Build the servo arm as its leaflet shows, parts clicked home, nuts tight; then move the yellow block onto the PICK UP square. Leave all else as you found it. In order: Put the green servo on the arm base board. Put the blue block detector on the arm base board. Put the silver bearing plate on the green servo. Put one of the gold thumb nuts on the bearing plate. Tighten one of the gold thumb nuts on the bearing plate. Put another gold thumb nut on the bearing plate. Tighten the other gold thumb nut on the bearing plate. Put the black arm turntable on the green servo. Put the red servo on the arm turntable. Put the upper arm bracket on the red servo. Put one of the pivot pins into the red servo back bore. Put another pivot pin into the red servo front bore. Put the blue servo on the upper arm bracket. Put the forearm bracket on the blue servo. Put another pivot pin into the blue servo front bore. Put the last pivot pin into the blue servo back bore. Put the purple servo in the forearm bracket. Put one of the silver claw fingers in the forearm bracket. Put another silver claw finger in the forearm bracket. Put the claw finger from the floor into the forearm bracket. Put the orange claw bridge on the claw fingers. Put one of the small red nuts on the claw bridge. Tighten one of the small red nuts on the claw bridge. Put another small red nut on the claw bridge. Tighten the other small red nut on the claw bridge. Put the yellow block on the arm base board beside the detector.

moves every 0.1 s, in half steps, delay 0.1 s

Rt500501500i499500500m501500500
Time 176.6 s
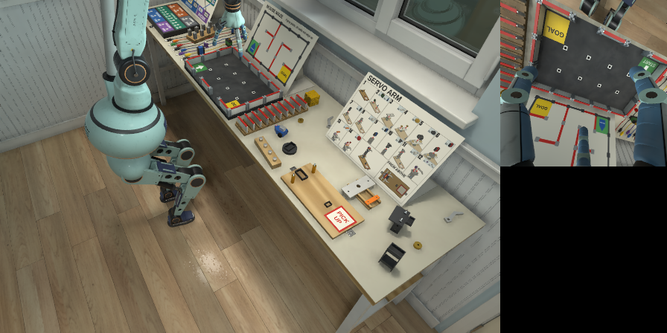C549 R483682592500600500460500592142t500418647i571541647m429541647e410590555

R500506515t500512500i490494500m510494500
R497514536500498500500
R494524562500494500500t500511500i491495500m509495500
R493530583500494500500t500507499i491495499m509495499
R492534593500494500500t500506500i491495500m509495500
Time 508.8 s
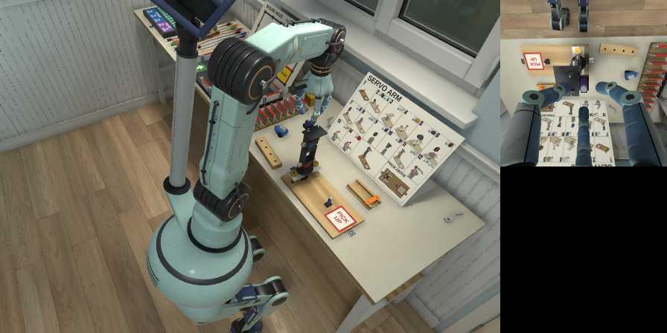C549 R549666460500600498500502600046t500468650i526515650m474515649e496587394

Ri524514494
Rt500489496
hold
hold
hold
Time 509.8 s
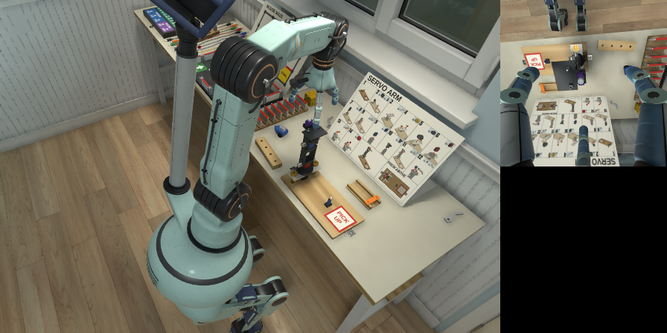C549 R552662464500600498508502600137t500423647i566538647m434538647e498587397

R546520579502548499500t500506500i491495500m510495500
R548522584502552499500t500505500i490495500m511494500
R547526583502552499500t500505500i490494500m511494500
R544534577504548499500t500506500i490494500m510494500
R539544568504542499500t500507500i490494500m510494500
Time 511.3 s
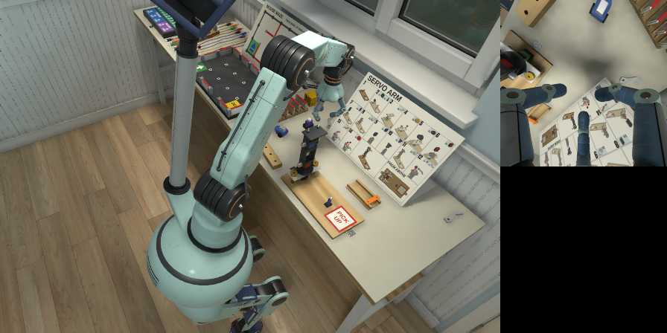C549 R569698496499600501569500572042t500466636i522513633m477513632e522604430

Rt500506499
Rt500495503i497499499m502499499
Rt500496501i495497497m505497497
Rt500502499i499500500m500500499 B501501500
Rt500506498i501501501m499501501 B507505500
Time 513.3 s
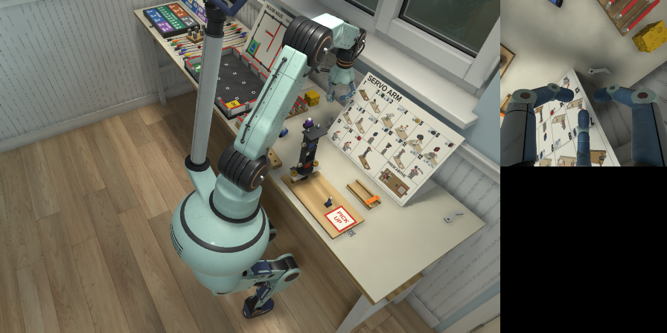C549 R584698521500600501569500572032t500476633i521512633m479512633e536604455

R493538519484516494500
R491542529477510485500
R495540535478500479500
R500548539485494481500
R509560541494494487500
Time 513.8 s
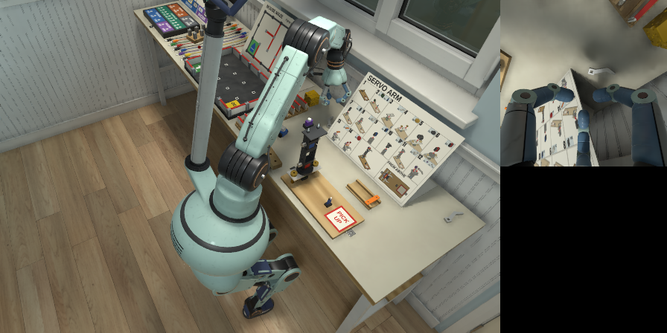C549 R583706527509599487574502567032t500476633i521512633m479512633e537610465

R520572530509506502500
R527578515523520515500
R532568502526526518500
R529550498523526515500
R518538504517518508500
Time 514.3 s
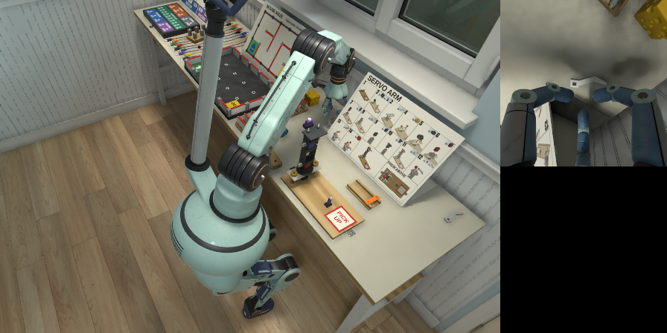C549 R588725533504600494580500560032t500476633i521512633m479512633e544621472

R506532507509508504500
R500518506
R501506502
hold
hold
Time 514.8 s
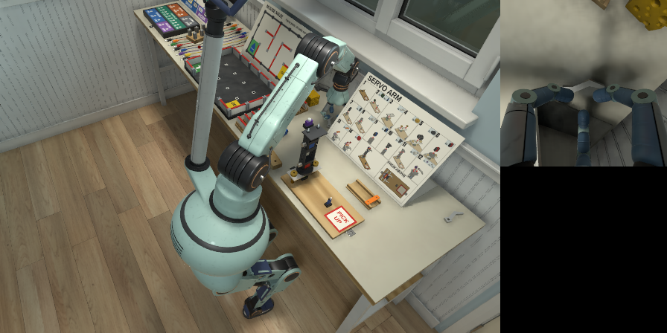C549 R590732535500600502585499553032t500476633i521512633m479512633e548624472

hold
R495512512
R489526522
R489534522
R493536514
R498530507
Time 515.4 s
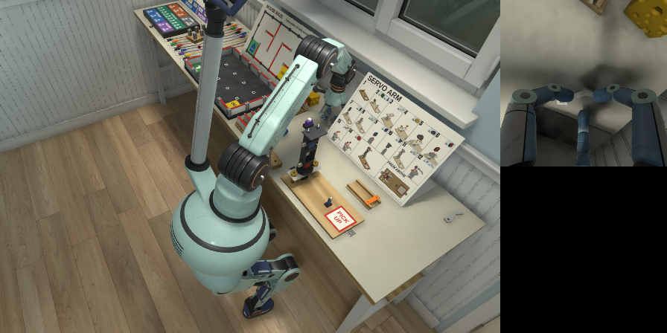C549 R588735537500600502585499553032t500476633i521512633m479512633e548627475

R501522502
hold
R500502500
Rt500505500i496498500m504498500
hold
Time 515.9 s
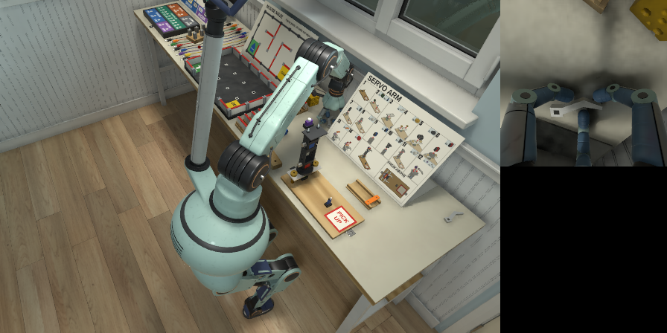C549 R588741539500600502585499553032t500476633i521512633m479512632e549630477

Rt500505500i496497500
Rt500504500i496497500m504498500
Rt500503500i496497500m504498500
Rt500503500i495498500m504498500
Rt500504500i495498500m504497500
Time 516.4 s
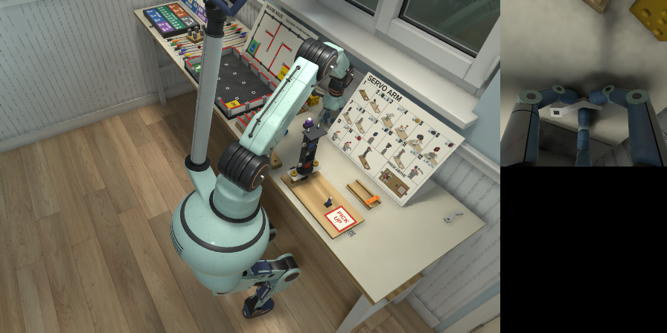C549 R588741539500600502585499553021t500482633i516509633m484510632e549630477

Rt500504500i495498500m504497500
Rt500504500i495497500m504497500
Rt500500499i499499499m501499499
R500502500t500502498i496498497m504498497
Rt500502497i495498496m505498496
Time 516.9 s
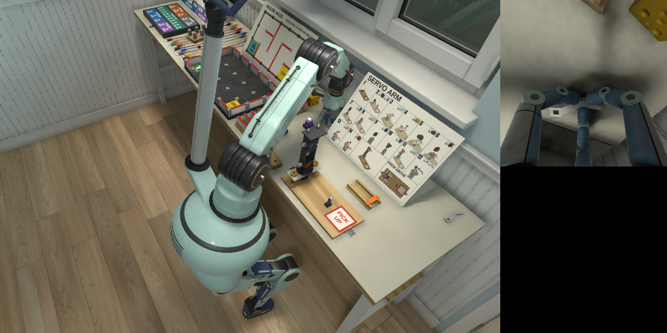C549 R588741539500600502585499553012t500486633i511506634m487507633e549630477

hold
Ri496498497
hold
hold
R500480500i496499497
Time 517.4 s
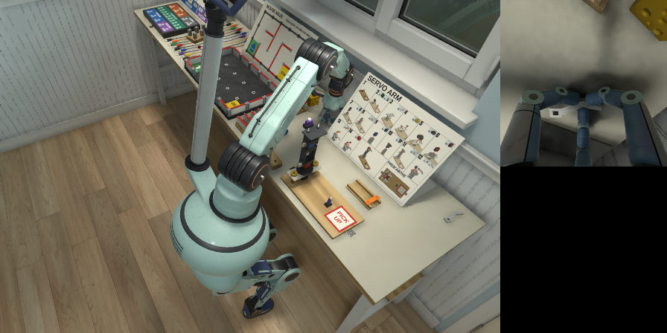C549 R588741539500600502585499553011t500486632i511505633m487507632e549630477

R500458500
R500434500
R500418500
R500404500
R498396501
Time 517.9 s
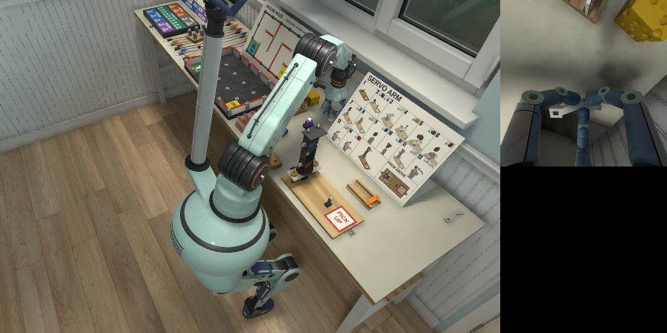C549 R588728539500600502585499553011t500486632i511505632m488507632e546623473

R500392500
R499392498499500502500
R498394494499502502500t500502499i495500497m504497497
R494400487500508500500
R486416464500524500500
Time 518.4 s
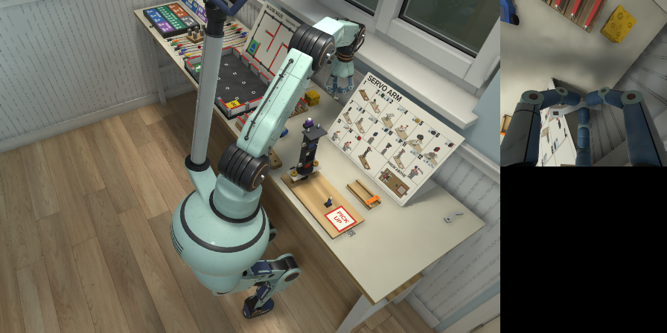C549 R588702538499600502585499552011t500486632i511505632m488507632e541614467

R479436439498540501500
R476454418498552501500
R471468406500562500500
R469474401500566500500
R467476399498566501500
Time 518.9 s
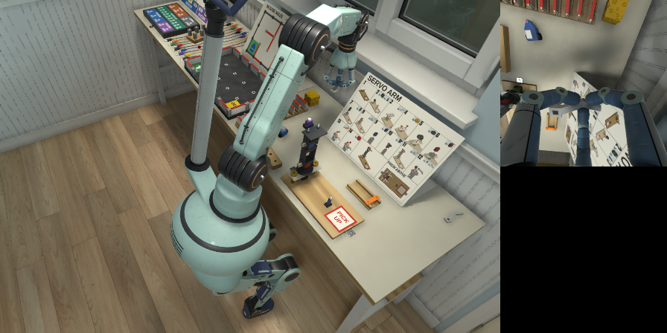C549 R582682521501600503599499515011t500486632i511506632m487507632e532600450

R467476399498566501500
R469476401498566501500
R468476399500566500500
R467476399499566498500
R467474399498566501500
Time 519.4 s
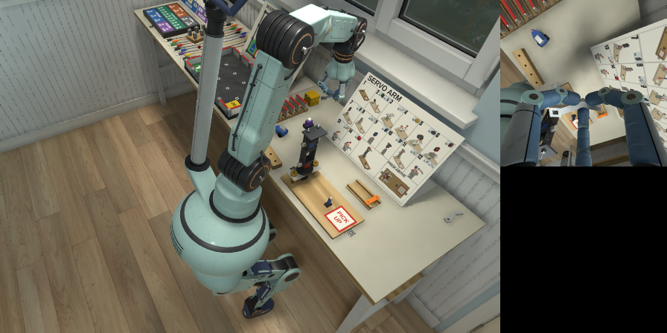C549 R575676496502600502591499459011t500486632i511506632m487507632e517589428

R469474401498566501500i496501498m505497496
R469476401500564500500
R469476401500564500500
R470476405498564501500
R472478410498560501500
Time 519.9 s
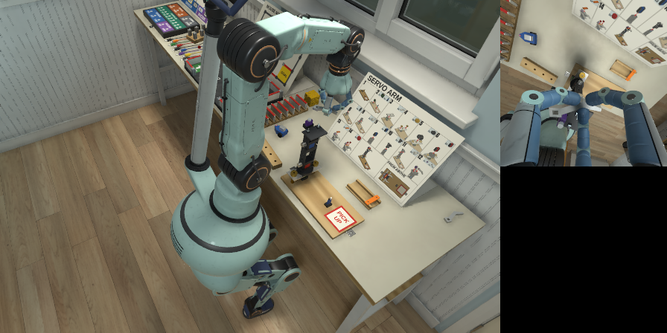C549 R565669465505600502545500411011t500486632i511506632m487507632e497586411

R477486430500546500500
R485498452498530501500
R496516476498516501500
R500530492498506501500
R499530498
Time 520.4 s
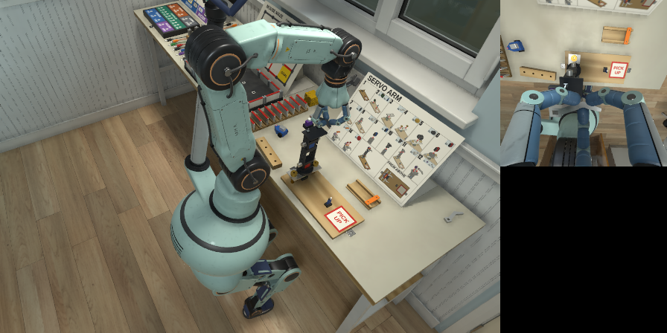C549 R560667449505600500510500400011t500486632i511506632m487507632e482588407

R500524500
R500514500
hold
hold
hold
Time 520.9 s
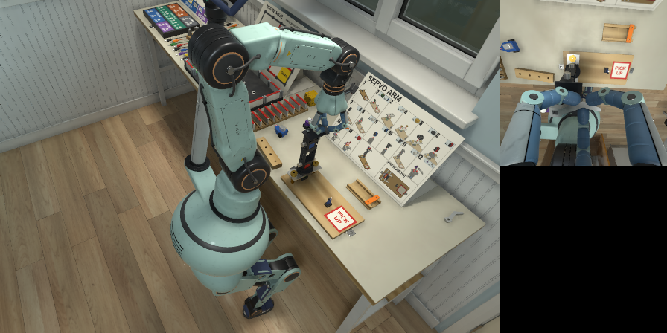C549 R560673448505600500508499400011t500486632i511506632m487507632e483587408

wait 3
R502508499
R504518499502500501500
R504522499503500503500
R502522499503498503500
R501520498
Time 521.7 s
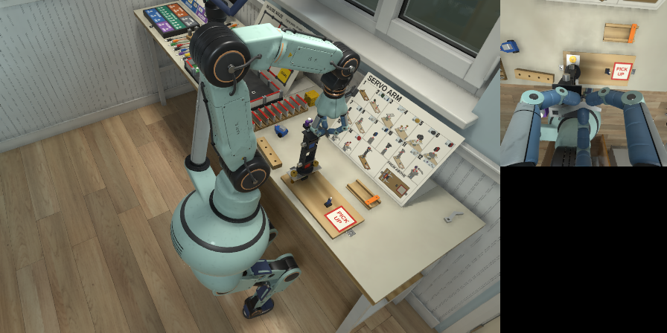C549 R561675448504600501508500400011t500486632i511506632m487507632e485587409

R501516498t500501500i497501499m505497497
Ri499500500m502499499
R500502500501500502500t500499500i501501500m499501500
Rt500497500i503502500m497502500
Rt500494500i505503500m495503500
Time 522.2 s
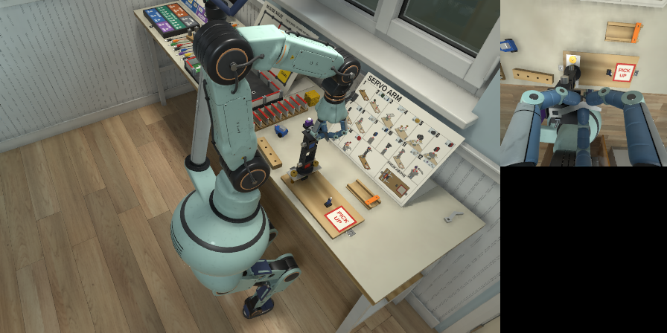C549 R561679448502600502509502400012t500486632i511506632m487507632e486587411

Rt500493500i507504500m494504500
Rm497502500
hold
hold
Rt500500501
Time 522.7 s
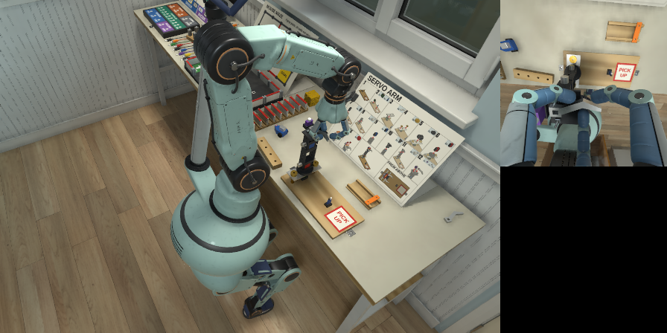C549 R561679448502600502509502400027t500478632i518510632m481511632e486587411

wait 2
R501486502
R501470504502500501500t500498500i502501500m499501500
R508468514512502505500
R516474527523504508500
R523476539533504514500
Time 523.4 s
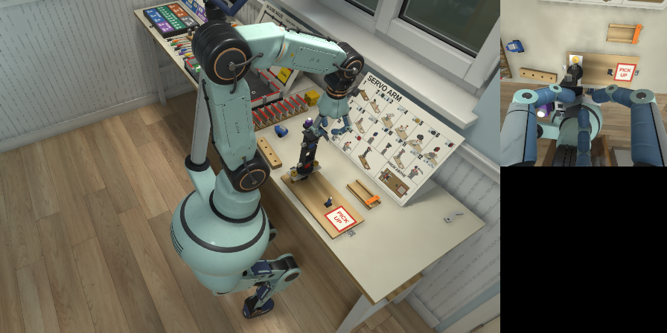C549 R561674450500600506508506401029t500477633i519511632m481511632e485587412

R527476547540506516500
R526478541535506515500
R519482530528504511500
R509492516
R502498506504500501500
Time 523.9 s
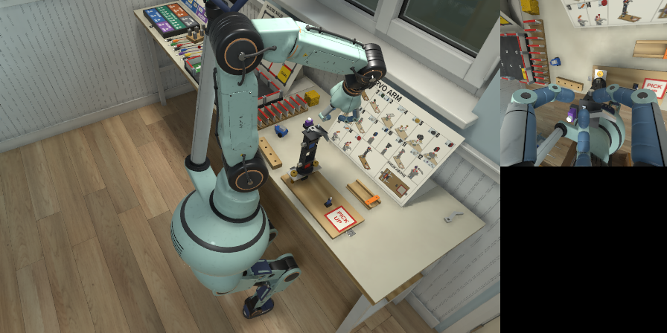C549 R567668461488593535501535406030t500477633i520512632m480511632e493586419

R500500500
hold
B499499500
B496497500
B491492500
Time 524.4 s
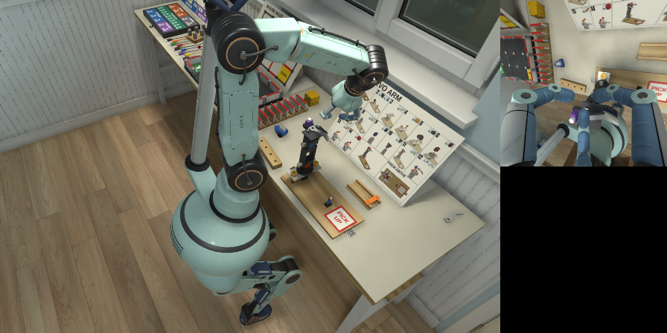C549 R567668461488592537501537407030t500477633i520512632m480511632e493586419

B485486500
B478480500
B473475500
B468471500
B465468500
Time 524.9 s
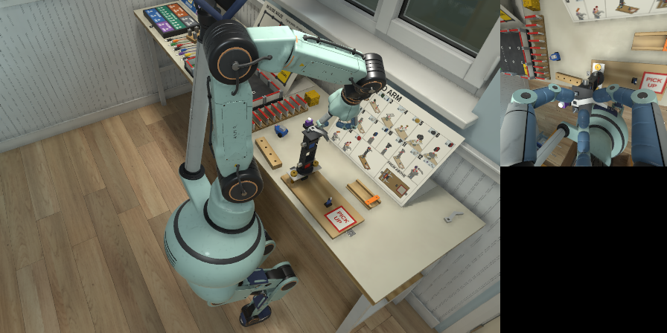C549 R563668450488592536501537407030t500477633i520512632m480511632e488586408

B462466499
B462465499
B462465500
B462466500
B464468500
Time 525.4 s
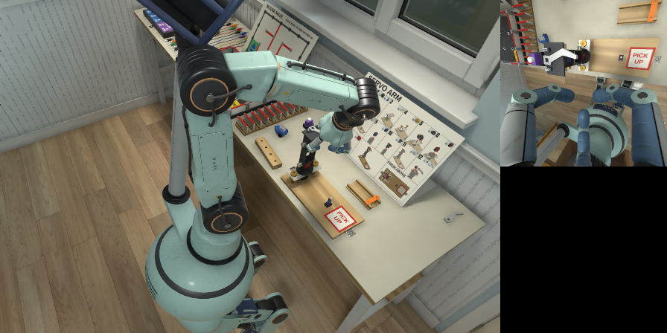C549 R553668424488592536501537407030t500477633i520512632m480511632e478586382

B467470500
B472474500
B477479500
B482484500
B488489500
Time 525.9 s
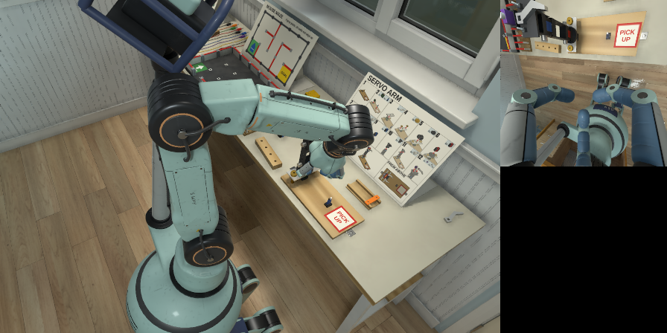C549 R544668402488592537501537407030t500477633i520512632m480511632e470586361

hold
hold
hold
hold
hold
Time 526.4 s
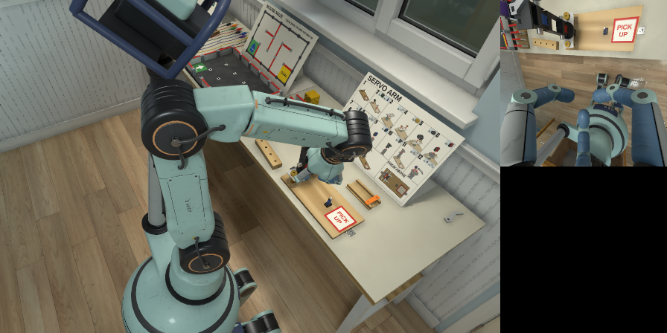C549 R543668399488592536501537407030t500477633i520512632m480511632e468586357

hold
hold
R511504518514502507500
R521510538531504514500
R534518555546506523500
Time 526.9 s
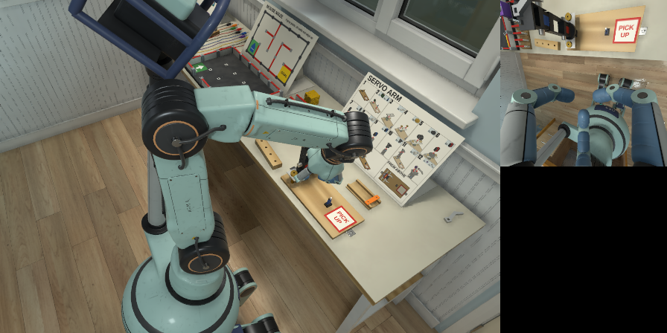C549 R543668400486590540500541409030t500477633i520512632m480511632e470586358

R540522570557506528500
R546524577562506531500
R547526581565508534500
R547526583567508534500
R547526581565506534500
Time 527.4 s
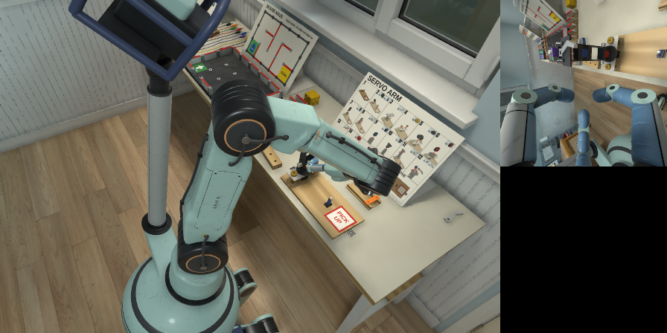C549 R552673418471559575482573435030t500477633i520512632m480512632e500591363

R540524570556504530500
R531520560548502524500
R513512548531502516500
R502508539517502510500
R498502521
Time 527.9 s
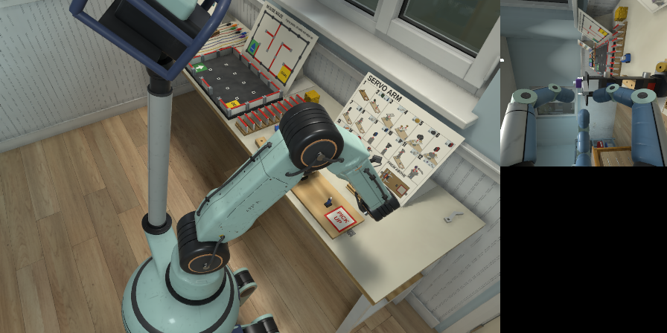C549 R562677439464505593456587478030t500477633i520512632m480512632e529607370

R498500507
hold
hold
hold
R493504512500496500500
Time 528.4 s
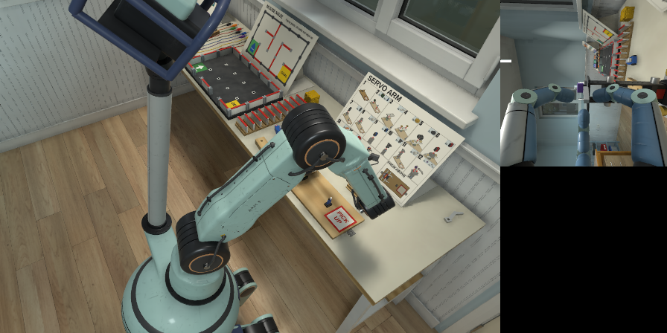C549 R561678442464502593454587481030t500477633i520512632m480512632e530608372

R486508525500494500500
R486506526
R491502519
R494500510
hold
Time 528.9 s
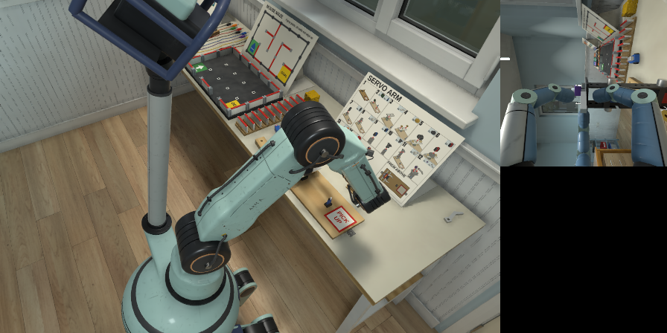C549 R558679447462502592455587480030t500477633i520512632m480512632e531609374

hold
Rt500506500i496498500m504498500
hold
Ri496498500
Rt500504500i496498500m504497500
Rt500503500i496498500m504497500
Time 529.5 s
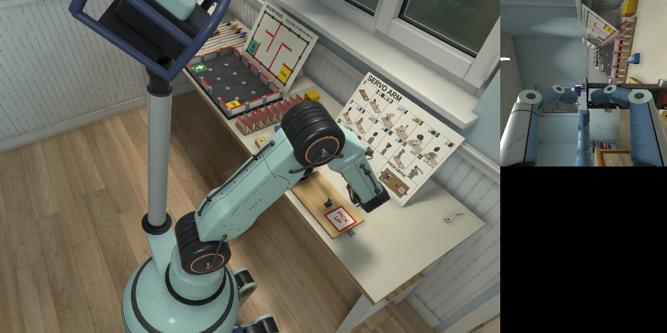C549 R558679447462502593455587480022t500482633i517510632m484510632e530609374

Rt500503500i496498500
Rt500504500i496498500m504498500
Rt500504500i496497500m504498500
Rt500504500i496497500m504498500
Rt500502500i496497500m504498500
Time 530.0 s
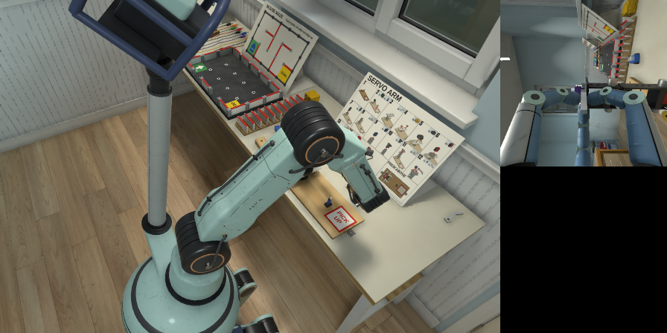C549 R558679447462502593455587480010t500487633i512507633m489507632e530609374

Rt500499499i500500499m504498500
Rt500499499i501500499m504498500
Rm504497500
Rt500502499i497498499m501499499
Rt500504498i494497497m502498497
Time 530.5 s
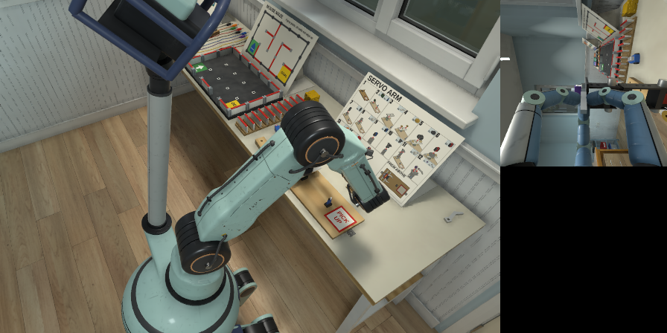C549 R558679447462502593455587480007t500487633i512507633m494504633e530609374

Ri495497498m501499498
Ri496497497m502499498
Rt500504498i495496497
Ri495496496m503499498
hold
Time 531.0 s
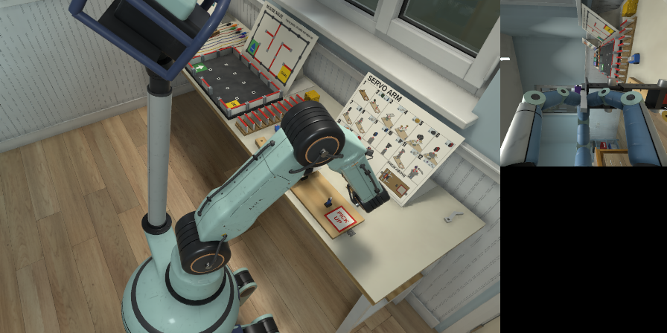C549 R558679447462502593455587480004t500488633i510507633m495503631e530609374

Ri495495496
R500496500t500505497
R500480500
R500462500i495494495
R500448500
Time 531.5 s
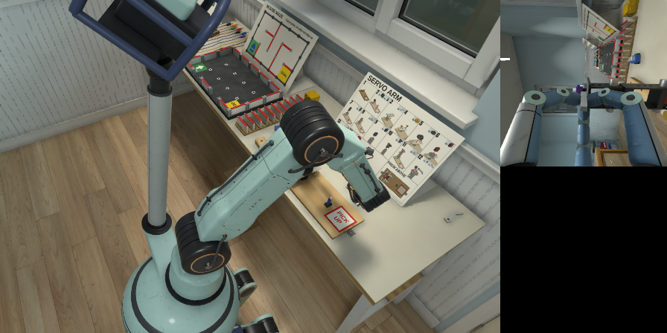C549 R558677447462502593455587480004t500488633i510507633m496503631e529608374

R500438500501498498500i494494495
R498446501506498490500
R498460499509498481500i494493495
R495476497515496465500
R495492497522496451500t500506496i494493494
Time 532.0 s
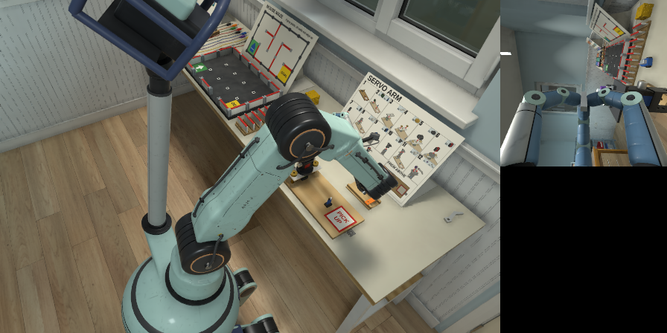C549 R558663447461501592462591483004t500488633i509507633m496503631e522602372

R495498497527494441500
R495500495530492436500
R495502495530494434500i494492494m502499499
R493502496532494433500
R493500496534492435500
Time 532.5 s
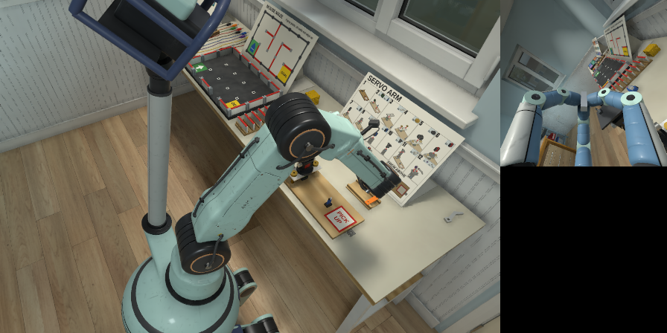C549 R556662446456501590517598507004t500488633i509507633m496503631e522602372

R495502497534492435500
R495502497537492436500
R493500496537492436500
R493500496539492436500
R493500496539492438500
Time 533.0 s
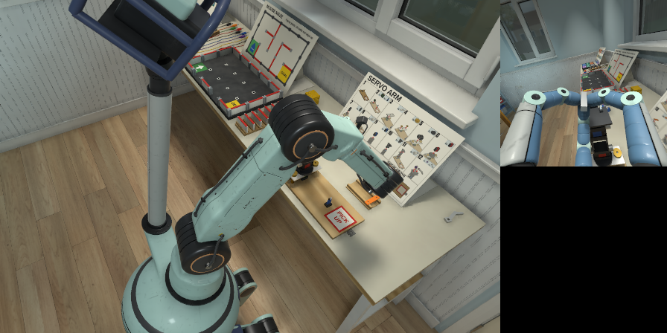C549 R554662445450500587567563539004t500488633i509507633m496503631e524603372

R495502497539492438500
R495502497541494437500t500506495i494491493m501499500
R495502495543494439500
R493500496542492441500
R493500496544492440500
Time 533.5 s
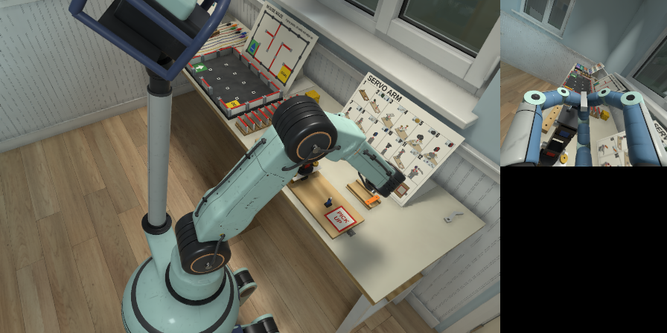C549 R553662444444498583583505556004t500488632i509507633m495503631e526605373

R495500495546494440500
R495502495546494442500
R493502498545494444500
R495500497544494447500
R495502497541496452500
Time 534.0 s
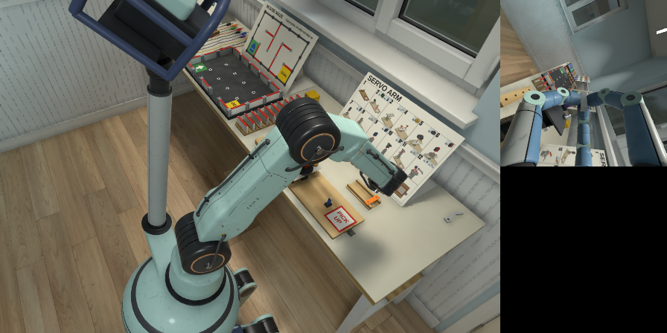C549 R551663442437497578563439548004t500488632i509507632m495502631e528607374

R495506497530496465500
R498512499519498478500
R500524500509500489500
R500532500
R500530500
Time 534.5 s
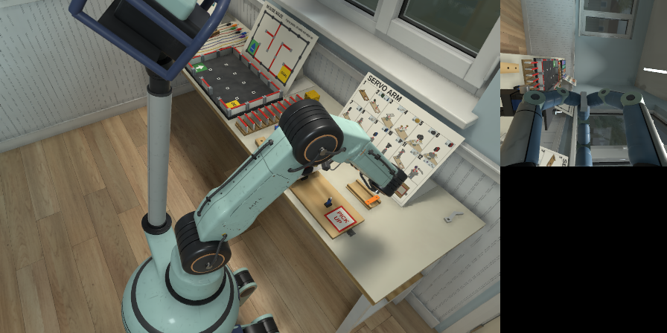C549 R550666442434496575536411528004t500488632i509507632m495502631e530609375

R500524500
hold
R500504500
hold
R500500500
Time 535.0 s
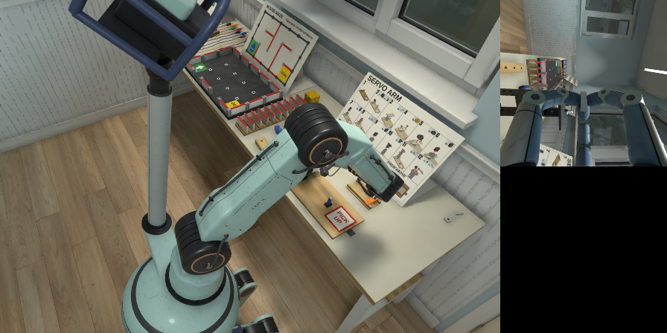C549 R550671442434496575536411528004t500488632i509507632m495502631e533611376

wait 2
R499504502501490496500
R499508504500480492500
R500510506500476492500
R499510504502478493500
R499506502503486495500
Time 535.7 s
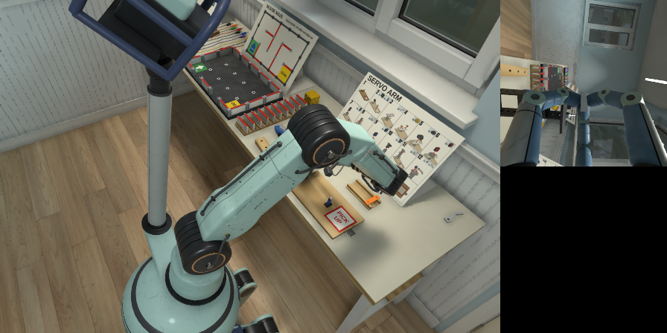C549 R549672442425500566528409531004t500488632i509507632m495502631e535614378

R499502502
R500506500
R500510500
R500514500t500507495m502501499
R500518500
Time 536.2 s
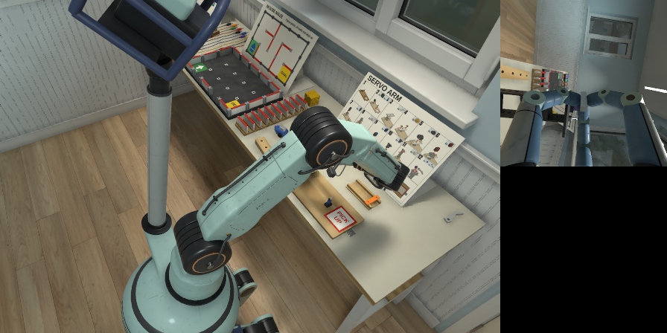C549 R549674442421501561524408532004t500488632i510507632m495502631e537617380

R500520500
R500516500t500505496i494494495m500499500
R500510500t500502499i497498498m500499500
Rt500499500i499501500m498500500
Rt500496500i501503500m497502500
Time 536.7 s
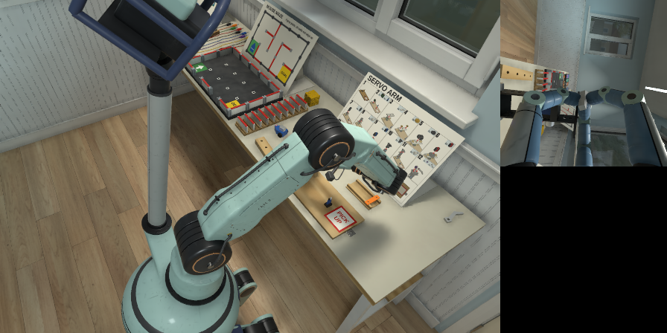C549 R549678442421500561524408532004t500488632i512505633m496503631e538619381

Rt500494500i503504500m495503500
Rt500488500i509506500m487507501
Rt500492500i507504500m488507501
Rt500497500i504502500m490505501
Rt500501500i501500500
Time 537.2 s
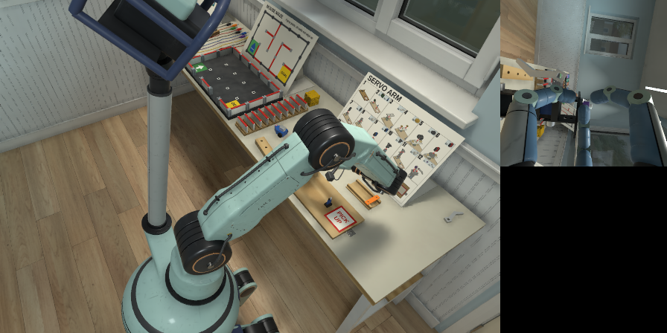C549 R549678442421501561524408532024t500477633i518511633m486508631e538619381

hold
hold
hold
hold
hold
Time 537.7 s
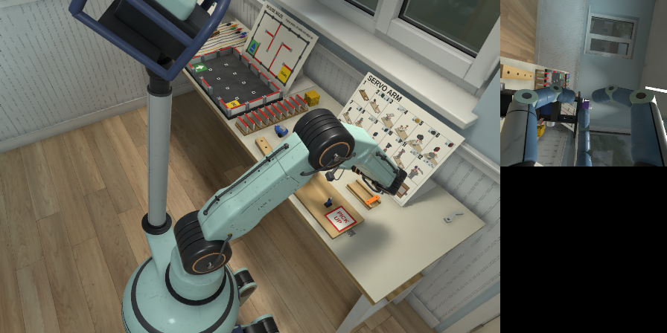C549 R549678442421501561524408532028t500478633i519511633m482511632e538619381

hold
hold
hold
hold
hold
